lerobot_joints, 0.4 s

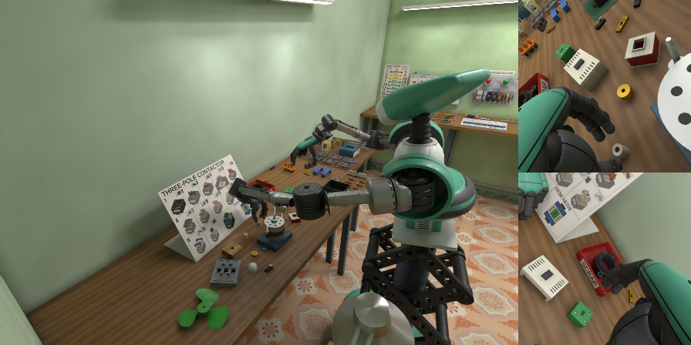R joints 59 54 -39 122 59 -85 31, 493 -170 1008, 1 0 -100, 94 34 0, 88, tips 15 -5 125, 24 98 125, 7 98 126, -10 40 66, -21 39 59. L joints 86 21 -90 41 124 -77 -92, 599 120 844, 0 0 -100, 22 97 0, 25, tips 15 -27 124, 23 -68 125, 6 -67 125, -10 -40 66, -22 -39 59. Torso joints 243. Base. Camera 112 1028 1578, 42 -79 -44, -89 -45 -4
{"right_j1.pos": 58.8, "right_j2.pos": 54.2, "right_j3.pos": -39.0, "right_j4.pos": 121.8, "right_j5.pos": 59.1, "right_j6.pos": -84.8, "right_j7.pos": 31.4, "right_grip.pos": 92, "right_thumb_x.pos": 15.2, "right_thumb_y.pos": -4.5, "right_thumb_z.pos": 124.8, "right_index_x.pos": 23.6, "right_index_y.pos": 98.5, "right_index_z.pos": 125.3, "right_middle_x.pos": 6.7, "right_middle_y.pos": 98.2, "right_middle_z.pos": 125.6, "right_ring_x.pos": -9.7, "right_ring_y.pos": 40.0, "right_ring_z.pos": 66.0, "right_little_x.pos": -21.4, "right_little_y.pos": 39.2, "right_little_z.pos": 59.4, "left_j1.pos": 85.7, "left_j2.pos": 21.3, "left_j3.pos": -90.3, "left_j4.pos": 40.6, "left_j5.pos": 124.4, "left_j6.pos": -77.0, "left_j7.pos": -91.6, "left_grip.pos": 26, "left_thumb_x.pos": 15.4, "left_thumb_y.pos": -27.5, "left_thumb_z.pos": 124.0, "left_index_x.pos": 23.4, "left_index_y.pos": -68.1, "left_index_z.pos": 125.3, "left_middle_x.pos": 6.5, "left_middle_y.pos": -66.6, "left_middle_z.pos": 125.2, "left_ring_x.pos": -10.0, "left_ring_y.pos": -39.9, "left_ring_z.pos": 65.7, "left_little_x.pos": -21.6, "left_little_y.pos": -38.9, "left_little_z.pos": 59.1, "t1.pos": 242.6, "forward.pos": 0.0, "left.pos": 0.0, "turn_left.pos": 0.0}

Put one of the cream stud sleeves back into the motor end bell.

{"right_j1.pos": 58.8, "right_j2.pos": 54.2, "right_j3.pos": -39.0, "right_j4.pos": 121.8, "right_j5.pos": 59.1, "right_j6.pos": -84.7, "right_j7.pos": 31.4, "right_grip.pos": 92, "right_thumb_x.pos": 14.8, "right_thumb_y.pos": -5.4, "right_thumb_z.pos": 124.9, "right_index_x.pos": 23.6, "right_index_y.pos": 98.5, "right_index_z.pos": 125.2, "right_middle_x.pos": 6.7, "right_middle_y.pos": 98.0, "right_middle_z.pos": 125.6, "right_ring_x.pos": -9.8, "right_ring_y.pos": 40.1, "right_ring_z.pos": 66.2, "right_little_x.pos": -20.9, "right_little_y.pos": 39.5, "right_little_z.pos": 58.6, "left_j1.pos": 83.4, "left_j2.pos": 19.8, "left_j3.pos": -89.5, "left_j4.pos": 37.6, "left_j5.pos": 124.0, "left_j6.pos": -76.2, "left_j7.pos": -94.2, "left_grip.pos": 21, "left_thumb_x.pos": 15.5, "left_thumb_y.pos": -32.5, "left_thumb_z.pos": 122.6, "left_index_x.pos": 23.6, "left_index_y.pos": -66.4, "left_index_z.pos": 124.8, "left_middle_x.pos": 6.5, "left_middle_y.pos": -63.2, "left_middle_z.pos": 123.8, "left_ring_x.pos": -10.2, "left_ring_y.pos": -40.8, "left_ring_z.pos": 65.1, "left_little_x.pos": -21.0, "left_little_y.pos": -39.4, "left_little_z.pos": 59.2, "t1.pos": 242.6, "forward.pos": 0.0, "left.pos": -0.1, "turn_left.pos": 0.0}
